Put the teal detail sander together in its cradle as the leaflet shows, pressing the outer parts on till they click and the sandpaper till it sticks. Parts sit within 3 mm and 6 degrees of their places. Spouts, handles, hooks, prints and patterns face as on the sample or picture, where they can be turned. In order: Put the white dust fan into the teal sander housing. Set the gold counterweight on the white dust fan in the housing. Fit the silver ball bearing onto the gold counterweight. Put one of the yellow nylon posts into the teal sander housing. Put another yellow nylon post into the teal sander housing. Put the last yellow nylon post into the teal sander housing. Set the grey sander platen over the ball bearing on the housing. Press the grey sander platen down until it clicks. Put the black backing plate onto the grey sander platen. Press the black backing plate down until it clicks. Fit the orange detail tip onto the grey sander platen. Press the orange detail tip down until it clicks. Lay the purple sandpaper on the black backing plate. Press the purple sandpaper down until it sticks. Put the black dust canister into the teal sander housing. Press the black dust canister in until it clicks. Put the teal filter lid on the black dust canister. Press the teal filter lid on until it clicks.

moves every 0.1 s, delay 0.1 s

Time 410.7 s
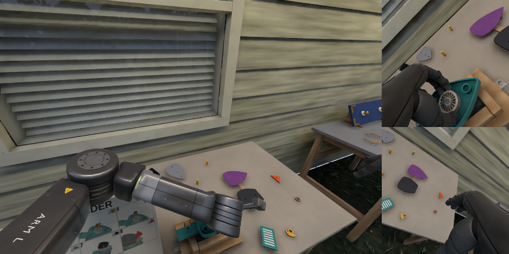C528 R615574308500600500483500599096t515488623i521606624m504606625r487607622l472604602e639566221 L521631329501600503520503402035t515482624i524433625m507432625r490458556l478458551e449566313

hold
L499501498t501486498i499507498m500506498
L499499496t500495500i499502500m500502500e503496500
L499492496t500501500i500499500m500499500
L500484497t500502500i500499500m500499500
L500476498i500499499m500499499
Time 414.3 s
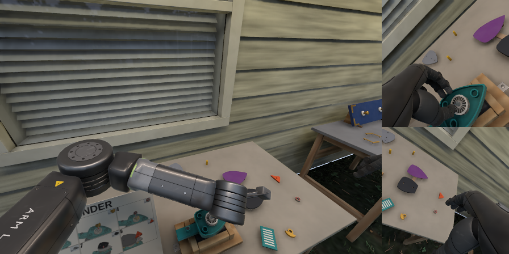C528 R615574308500600500483500599096t515488623i521606624m504606625r487607622l472604602e639566221 L521620328500600502520502402019t515470624i524437625m506436626r490459566l479461560e448560313

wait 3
R498499500
R497499501501501502500
R494499503501502505500
R492499504502503507500
R490498506503504509500
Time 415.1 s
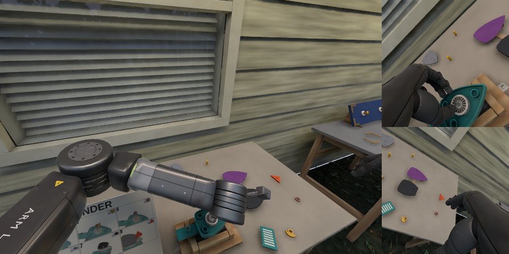C528 R614574309495600501485498599096t515488623i521606624m504606625r487607622l472604602e639566221 L521620328500600502520502402019t515470624i524437625m507436625r490459566l479461560e448560313

R487498507503505512500
R485497508504506514500
R484495509504507517500e500499491
R483493510504508520500e500498491
R482491511504509523500e499499490
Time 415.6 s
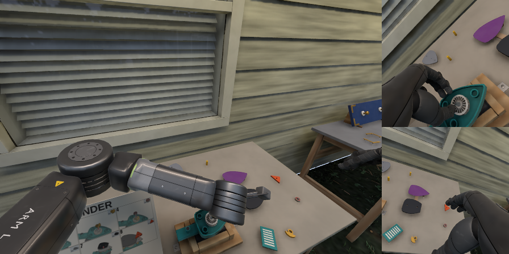C528 R606573313471595509497489599096t515488623i521606624m504606625r487607622l472604602e639567219 L521620329500600502520502402019t515470624i524437625m507436625r490459566l479461560e448560313

R482489512504511526500e499500490
R483485513504512528500e498499489 Le503499500
R486483513504513531500e497497489
R489480513503514534500
R493476513503514536500
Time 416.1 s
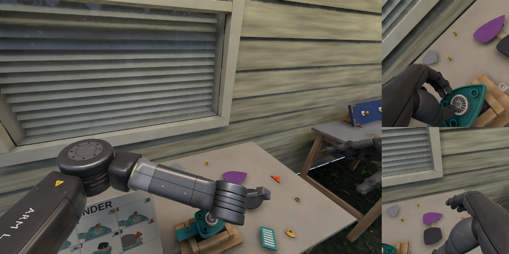C528 R597565321433570526524487596096t515488623i521606624m504606625r487607622l472604602e638565214 L521620328500600502520502402019t515470624i524437625m507436625r490459566l479461560e448560313

R498475512503515539500e496496487
R505473512502516542500
R512472512501517545500
R517471513501516550500
R520476515498514555500e499492498
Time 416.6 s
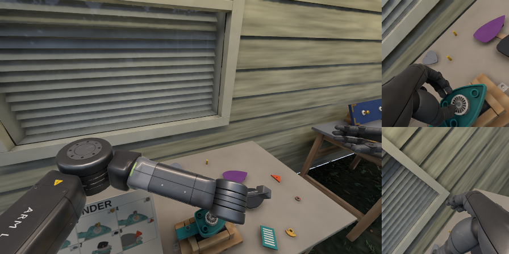C528 R599549328414508550550513585096t515488623i521606624m504606625r487607622l472604602e637563208 L521619328500600502520502402019t515470624i524437625m507436625r490459566l479461560e448559313

R518484519495510555500e502492506
R512495524492506552500e504494517
R505505527490502548500
R501513529487501545500
R500519529485501544500
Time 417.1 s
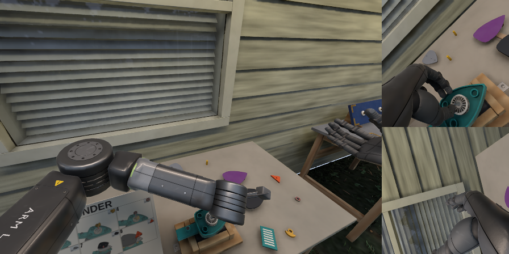C528 R607544340446446564524563574096t515488623i521606624m504606625r487607622l472604602e638561213 L521620328500600502520502402019t515470624i524437625m507436625r490459566l479461560e448560313

R500527529483502544500
R499535528481503543500e504503527
R497543526478505542500e502504527
R494550523476506540500
R492555519475507538500
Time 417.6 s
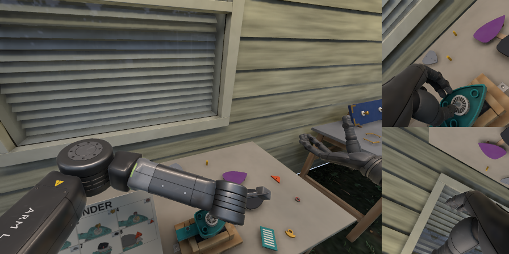C528 R609562355495447585469581549096t515488623i521606624m504606625r487607622l472604602e640562227 L521620329500600502520502402019t515470624i524437625m507436625r490459566l479461560e448560313

R492556514475509536500
R495552509474512531500
R501546504473515525500
R507539498473517519500
R511532493473517516500
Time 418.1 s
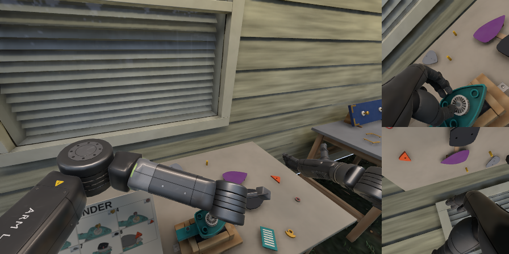C528 R610591361532497595433570525096t515488623i521606624m504606625r487607622l472604602e640565240 L521620328500600502520502402019t515470624i524437625m507436625r490459566l479461560e448560313

R512527488473517516500
R509522483473516517500
R503519480473516520500
R496516479474515522500e497505511
R491511478476513522500e498506509
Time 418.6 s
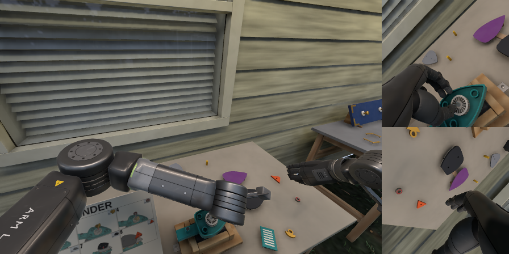C528 R615606353549552570418555516096t515488623i521606624m504606625r487607622l472604602e639566246 L521620328500600502520502402019t515470624i524437625m507436625r490459566l479461560e448560313

R487508477477512522500e498505509
R484502478478510521500e498504508
R482498479479508519500
R482495479481506518500
R483492480483505516500
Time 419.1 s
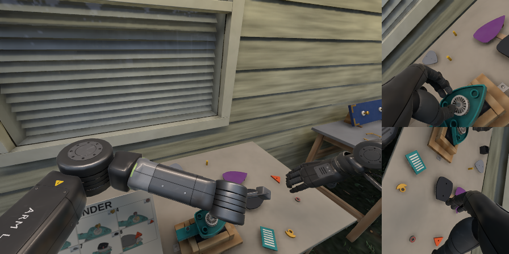C528 R606610339529591531404525515096t515488623i521606624m504606625r487607622l472604602e638568251 L521620328500600502520502402019t515470624i524437625m507436625r490459566l479461560e448560313

R483490482484503515500
R485489484486502513500e498505506
R487489486488501512500e498506506
R489490487490500510500
R491490490492500508500
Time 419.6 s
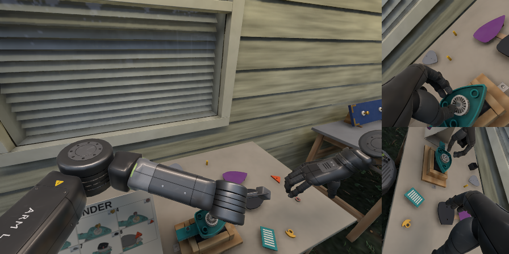C528 R599606331509599509401507514096t515488623i521606624m504606625r487607622l472604602e637569254 L521620328500600502520502402019t515470624i524437625m507436625r490459566l479461560e448560313

R493492491493500506500
R495493494495500504500
R496495496497500503500
hold
hold
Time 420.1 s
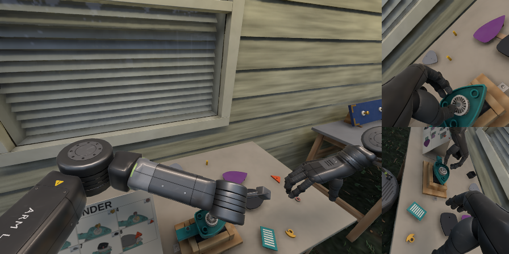C528 R596603328500600500401500514096t515488623i521606624m504606625r487607622l472604602e636570255 L521620328500600502520502402019t515470624i524437625m507436625r490459566l479461560e448560313

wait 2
Ri499500500m500487500r500495501
Ri496500500m500461491r500472499l501485506
Ri495500500m501444468r501440477l505454502
Ri495500500m502453454r502441452l507437478
Rm502477460r505466447l506453454
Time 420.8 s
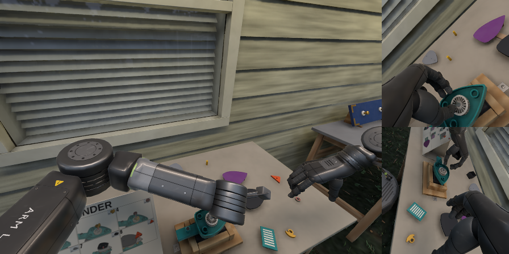C528 R596603328500600500401500514083t515488623i518606624m504567615r485574619l473585609e636570255 L521620328500600502520502402019t515470624i524437625m507436625r490459566l479461560e448560313

Rm501494479r503492468l504481457
Rr500500489l500500479
Rm500500498r500500497l500501493
Rm500500499
Rl501500498
hold
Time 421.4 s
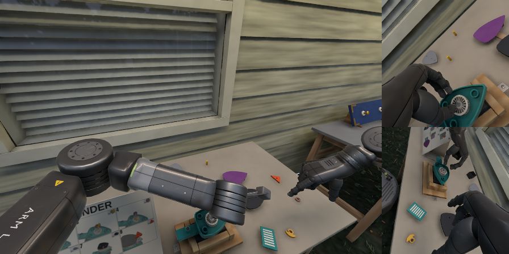C528 R596603328500600500401500514072t515488623i515605624m506544575r490540566l478539560e636570255 L521620328500600502520502402019t515470624i524437625m507436625r490459566l479461560e448560313

Ri500498501
R499506499t500506502i500488502 L497493499
R499518499t500511502i500483499 L493483498500501500500
R498534499t500511501i500486497 L486471498500503500500
R498546500t500511500i500490490 L480461497500505500500e477474496
R498553500t500508496i501490484 L475455496500506500500
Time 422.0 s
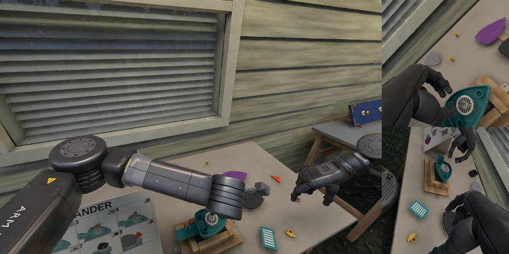C528 R596611328500600500401500514054t515498625i515588624m506544574r490540566l479539560e636571254 L518614328500600502518502402019t515470624i524437625m507436625r490459566l479461560e444556313

R499555500501500499500t499510490i501489486 L472454495499506500500
R499556500t500512483i501492492 L468457495499506500500
R499556500t501510485i501497498 L465458495500506500500
R499549499501500500500t500507495i500499500 L462461494500506500500
R499538499t499501502i500496499m500500499r500501499l500500499 L459464494499506500500
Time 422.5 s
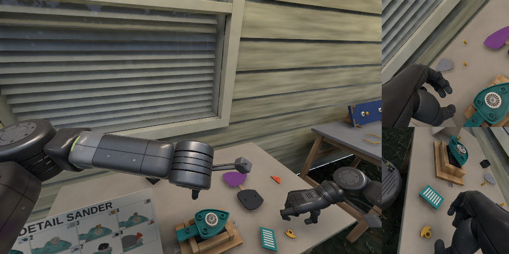C528 R596641329500600500401500514029t516515610i516575607m506544574r490540566l479539560e635579255 L504593327500600502508502400019t515470624i524437625m507436625r490459566l479461560e426545308

R499522499t500501498i500499500m500499500r499500500l500499500 L456468493499506500500
R499509499m500499500l500499500 L454471493500506501500e453492473
Rm500500501l500500501 L452476492500506501500
Rt501503499l500501500 L451480492499506500500
Rt500503500i500497500m500501499r500501499l500501499 L449484493499505500500
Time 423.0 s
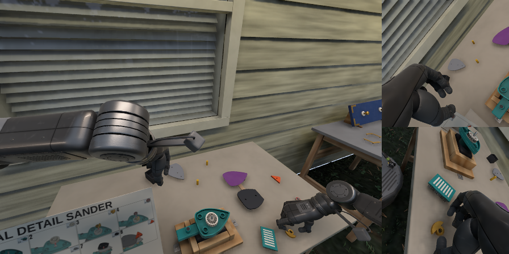C528 R596652328500600500401500514026t516517606i517573607m506543574r490540566l479538560e634583256 L481576323500600501497501400019t515470624i524437625m507436625r490459566l479461560e402540295

Rt500502500i500501500m500500499r501500500l501500500 L447488493499505500500
R499499500i500501500 L448494492500506500500
L449500493500506500500
Rm500500501 L458507494500505501500
L470513496499503501500
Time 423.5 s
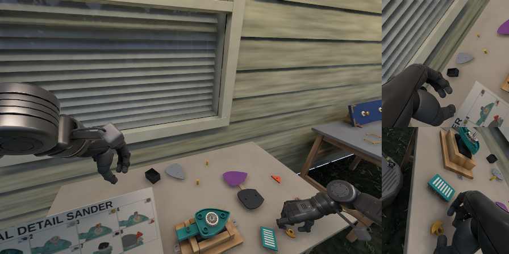C528 R596651329500600501401500514024t516520606i517574607m506543574r491540566l479539560e635583256 L453572320501600501485501401019t515470624i524437625m507436625r490459566l479461560e376550270

L485512497
L495506499500501500500
hold
hold
hold
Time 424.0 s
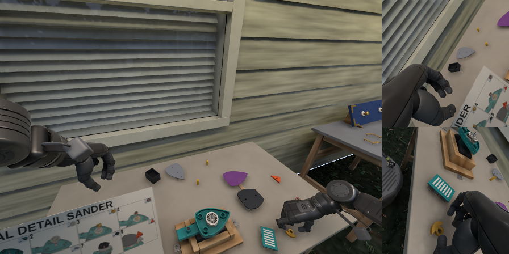C528 R596651329500600501401500514024t516520606i517574607m506544575r491540566l479539560e635583256 L447576319500600500483500401019t515470624i524437625m507436625r490459566l479461560e373553266

R500507499
R501515499
R501517499
R500514499
R499508499
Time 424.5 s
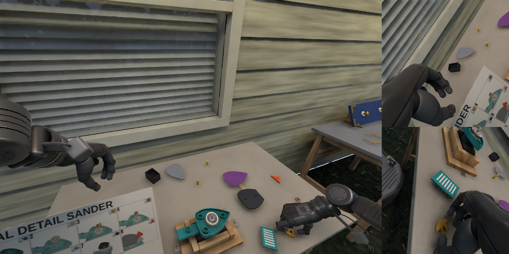C528 R597656328500600500401500514024t516520606i517574607m506544575r491540566l479539560e634584257 L447576319500600500483500401019t515470624i524437625m507436625r490459566l479461560e373553266

hold
hold
R500501500t500504500i500496501
hold
Rt501505500
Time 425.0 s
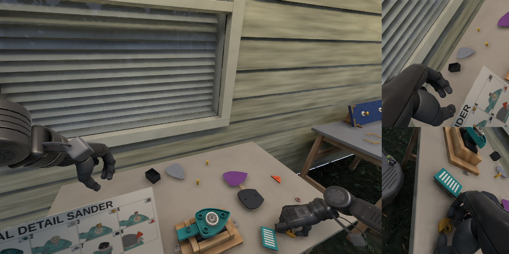C528 R596658329500600501401500514021t516521606i517572607m506544575r491540566l479539560e634585257 L448576319500600500483500401019t515470624i524437625m507436625r490459566l479461560e374553266

Ri501496501
Ri501496501
Rt500502500i500496501
Rt500502500i500496500
Rt500503500i500496500
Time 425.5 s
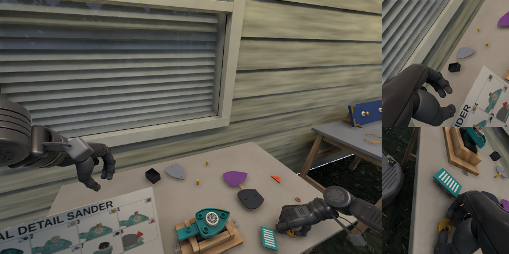C528 R596658329500600501401500514014t517526606i518566607m506544575r491540566l479539560e634585257 L448576319500600500483500401019t515470624i524437625m507436625r490459566l479461560e374553266

Rt500502500i500500501
Rt500502499i500498499m500500499r499500499l500500499
Rt501505498i501494498m500500497r500500497l500500497
Rt501508497i502491497
Rm500500497r500500497l501500497
Rt500509497i501490497m500500497r500500497l501501497
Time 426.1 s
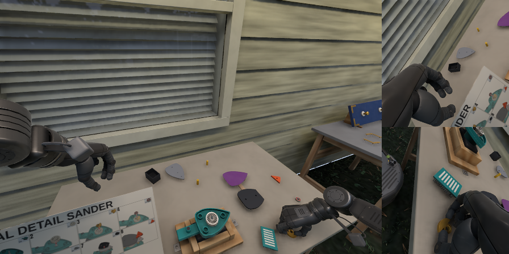C528 R596658329500600501401500514012t518528606i518565607m506544572r491540564l479539557e634585257 L448576319500600500483500401019t515470624i524437625m507436625r490459566l479461560e374553266

Rm500500497
Rm500500497r500500497l500500498
Rm500500497r500500497l500500498
R500500499
R500495499m500500497r500501498l500501498
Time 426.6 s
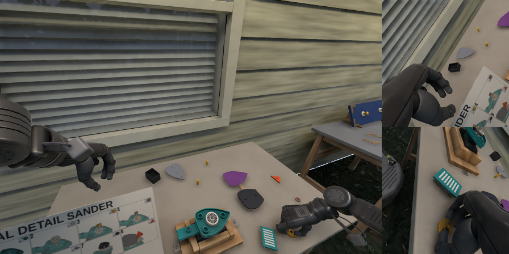C528 R596658329500600501401500514012t517528607i517565607m506544567r491540559l479540554e634585257 L448576319500600500483500401019t515470624i524437625m507436625r490459566l479461560e374553266

R499490500
R498486501500496500500m500500497r499501498
R496484500500492500500
R492481500500486500500t501509496i502490495m500501498r499501499l500501499e497497511
R490478500499483500500e496496514
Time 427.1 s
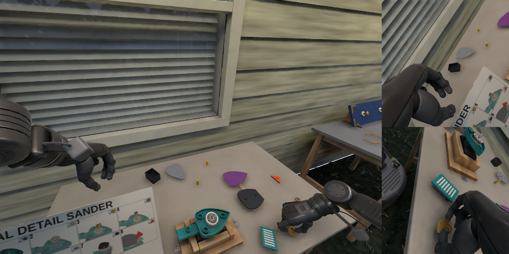C528 R595653328500600501400500506012t517528607i517565608m506544563r490541557l479541552e634584258 L447576319500600500483500401019t515470624i524437625m507436625r490459566l479461560e373553266

R488477500499480500500 Le500496498
R487478500499480500500r500502499
R485479500500480500500
R483480499500480500500
R483481499500480499500t500506498i501493497
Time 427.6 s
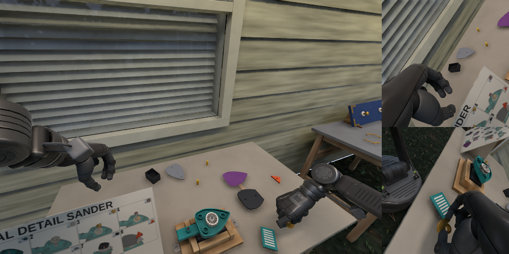C528 R589642328500600500404500471012t518528607i518565608m506545563r490543556l478542551e631583265 L448576319500600500483500401019t515470624i524437625m507436625r490459566l479461560e373552265

R482482500499479499500t500503498i501495498
R480484500499479500500
R479485499499480500500m500500501
R479486499500480500500t499503498
R479486499500480500500
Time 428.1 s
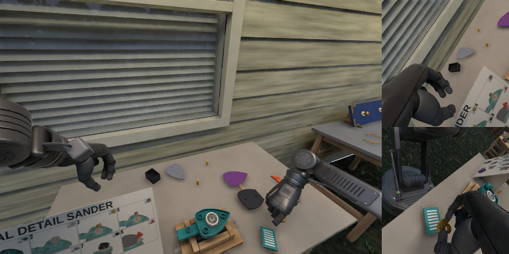C528 R579634328501600500421500439012t518528607i518565608m506545563r490543556l478542551e625584275 L448576319500600500483500401019t515470624i524437625m507436625r490459566l479461560e373552265

R478487499500480500500
R477488499500480499500e483496522
R476489500500480499500e484490522
R476490499499480500500e484484522
R477491499499480500500e483482522
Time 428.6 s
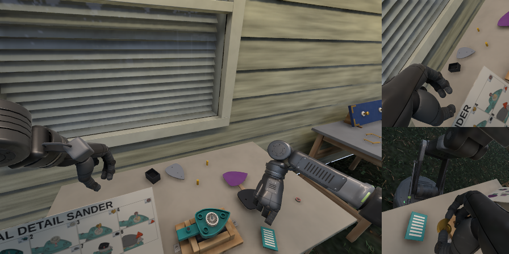C528 R568628328502600500448501415012t517528607i518565608m506545564r490543556l478542551e617582286 L448576319500600500483500401019t515470624i524437625m507436625r490459566l479461560e374552265

R477492499500480500500e482480521
R476493499500479500500e480480521
R475493499500480500500r500500501e478479520 L500499499
R475494499500480500500e477478519
R475494499500480500500e475477518
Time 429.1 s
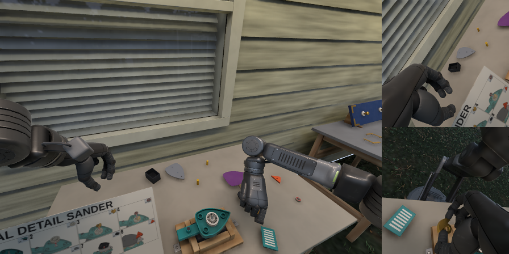C528 R555624328502600500482500402012t517528607i518565608m506545564r490543556l478542551e608572297 L448576319500600500483500401019t515470624i524437625m507436625r490459566l479461560e374552265

R476496499500480500500e474478517
R476496499500480500500t500503499e473477515
R476498498500480500500e471481514
R475497499500480500500e469483513
R476498499500480500500e468486512
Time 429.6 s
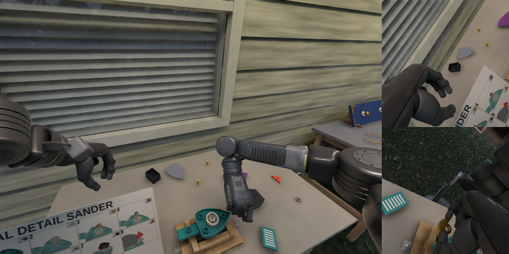C528 R542623328502600501519500402012t517528607i518565608m506545564r490543557l478542551e594561306 L448576319500600500483500401019t515470624i524437625m507436625r490459566l479461560e374552265

R476499499500480500500e469490510
R476500498501479500500
R476502498501480500500
R477504498500480500500
R479506499500481500500
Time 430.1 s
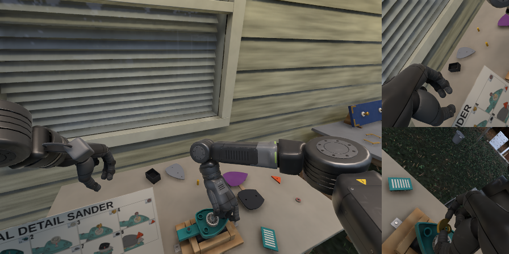C528 R530624328502600502552500415012t517528607i518565608m506545564r490543557l478542551e578557311 L448576319500600500483500401019t515470624i524437625m507436625r490459566l479461560e374552265

R485509499500485500500
R491510499501490500500
R497507499
hold
R501500499
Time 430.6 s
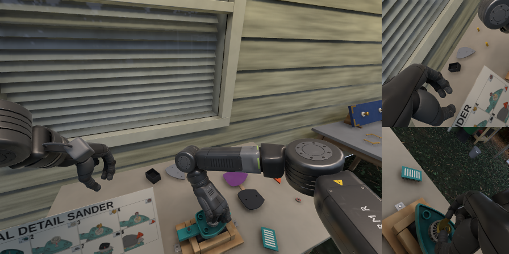C528 R524628328502600503568500427012t517528607i518565608m506545564r490543557l478542551e569560313 L448576319500600500483500401019t515470624i524437625m507436625r490459566l479461560e374552265

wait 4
R502499499
hold
hold
hold
R501500498498500501500e499497500
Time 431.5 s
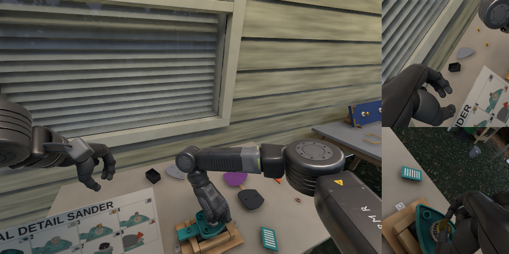C528 R524628328502600503568501426012t517528607i518565608m506545564r490543557l478542551e570560313 L448576319500600500483500401019t515470624i524437625m507436625r490459566l479461560e374552265

R501500498496501502500
R501500498496502502500
R502500499496502502500
hold
R501500499
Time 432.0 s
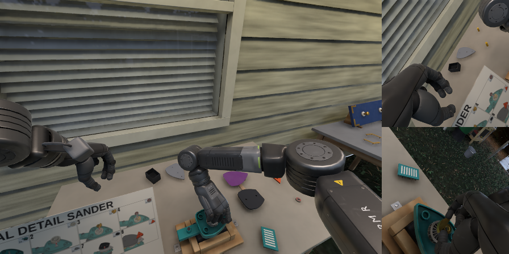C528 R524628327499600496566498425012t517528607i518565608m506545564r490543557l478542551e570560313 L448576319500600500483500401019t515470624i524437625m507436625r490459566l479461560e374552265

hold
hold
hold
R500500499502500500500
R500502499503500500500
R500504499
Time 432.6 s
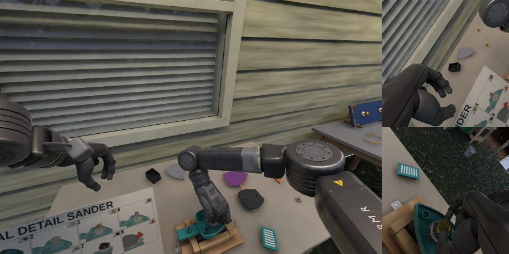C528 R524629327499600498566499425012t517528607i518565608m506545564r490543557l478542551e570560313 L448576319500600500483500401019t515470624i524437625m507436625r490459566l479461560e374552265

R501504499501500500500
R501503499
hold
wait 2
Rt500501499i500497498
Rt499500500i500499500
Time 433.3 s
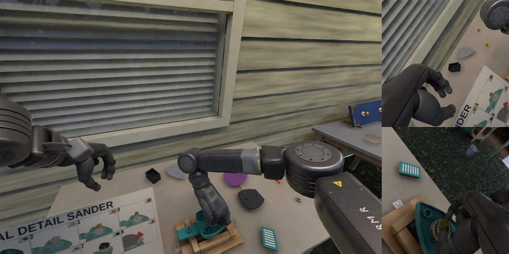C528 R524631327499600499566500425012t517528607i518565608m506545564r490543557l478542551e570561313 L448576319500600500483500401019t515470624i524437625m507436625r490459566l479461560e374552265

Rt500499500i500501500
Rt500498500i500502500
Rt500497500i500503500
Rt500496501i500503500
Rt500498500i500503500m500499502r500499502l500499501
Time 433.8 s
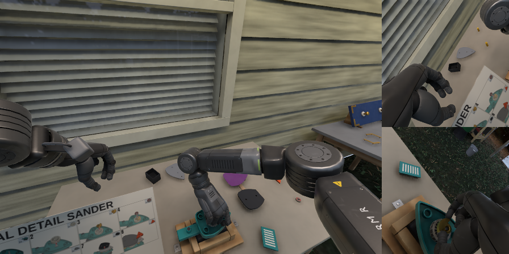C528 R524631327499600499566500425015t517526607i518567608m506545564r490543557l478542551e570561313 L448576319500600500483500401019t515470624i524437625m507436625r490459566l479461560e374552265

Rm500499506r500500503
Rm500500506r500500504l500498505
Rm500500506r500499504l500499504
Ri499500500m500500505r500500503
Rr500500502l501500502
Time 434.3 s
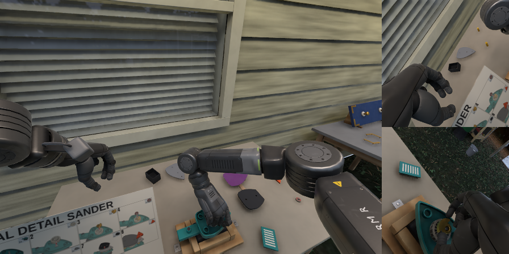C528 R524631327499600499566500425018t517524607i518570608m506544570r490542561l478539555e570561313 L448576319500600500483500401019t515470624i524437625m507436625r490459566l479461560e374552265

Rr500500502
R501498499m500500501l500500502
R501492499m500500501r500500502l500500502
R501487500500501500500r500499501
R500489500500504500500r500499501
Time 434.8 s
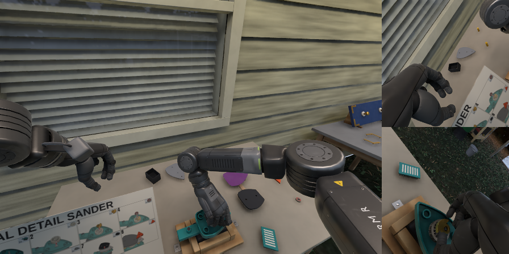C528 R524629327499600499566500425018t517524607i517570608m506544574r490542565l478539558e570561313 L448576319500600500483500401019t515470624i524437625m507436625r490459566l479461560e374552265

R500494499500508500500r500499501l501500501
R499498499500513500500
R498500499500516500500
R498500499500517499500
R498499499501516499500e502500500
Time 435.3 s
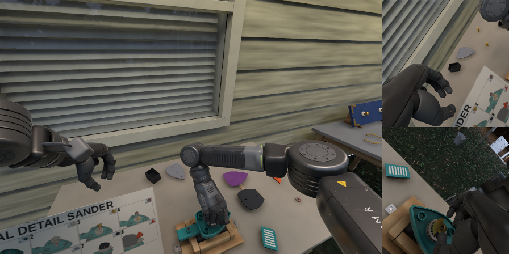C528 R523627327500600499550500413018t517524607i517570608m506544574r490541566l479539559e571561313 L448576319500600500483500401019t515470624i524437625m507436625r490459566l479461560e374552265

R498499500501514500500
R499499500500511500500
hold
R500499499
hold
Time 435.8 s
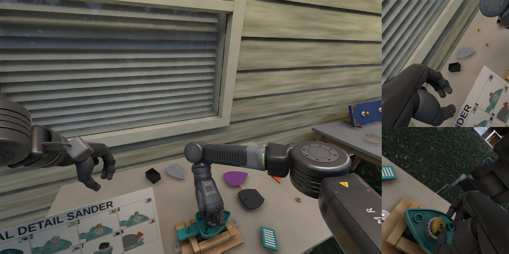C528 R522627328500600500533499406018t517524607i517570608m506544574r490541566l479539559e572561312 L448576319500600500483500401019t515470624i524437625m507436625r490459566l479461560e374552265

hold
hold
Rt500506500i501494500
R501500499t500511500i501488500
Rt500502499i501498499
Rt500504498i500497498m500500498r500500498l500500498
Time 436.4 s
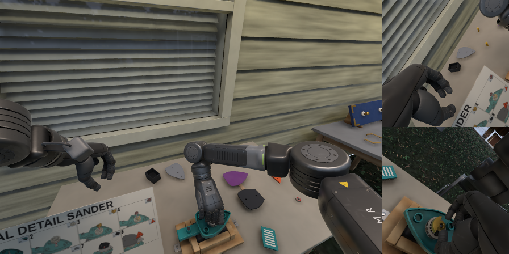C528 R521627328500600500533499406008t517531607i518562608m506544574r490541566l479539559e572561312 L448576319500600500483500401019t515470624i524437625m507436625r490459566l479461560e374552265

Rt500498500i500496500m500500501r500499500l500499500
Rt500504500i500496500m500500501l500500501
Rt500502501i500496501m500500501r500500501l500500501
Rt500503500i500498500
Rt500503500
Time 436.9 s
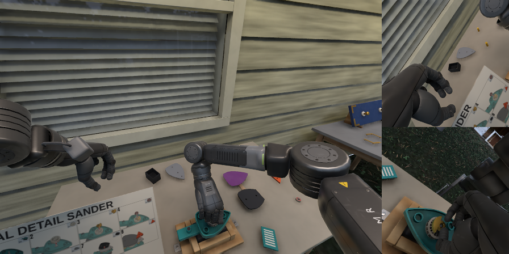C528 R521627328500600500533499406004t517533607i518559608m506543574r490540566l479539560e572561312 L448576319500600500483500401019t515470624i524437625m507436625r490459566l479461560e374552265

Rt500500499i500498499
R501501499t501503498i501495498m500500498r500500499l500500499
R501504499t500501500i500499500m500501500r500500501l501500500
R501506499t500502499i500497499m500500499r500500499l500500499
R501507499t500500501i500502501m500500501r500500501l500500501
R501507499
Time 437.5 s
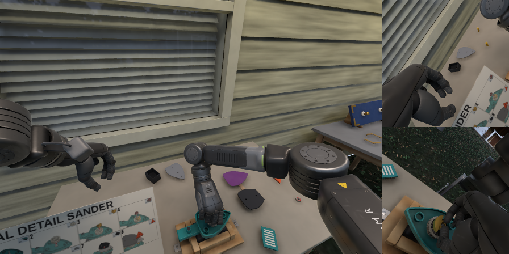C528 R521629328500600500533500406000t518536606i519556607m506544573r490540566l479539559e572562312 L448576319500600500483500401019t515470624i524437625m507436625r490459566l479461560e374552265

R501508499i500503501
R501508500i499502501
R501508500t500500501i499502501
R501508500501500501500t500499502
hold
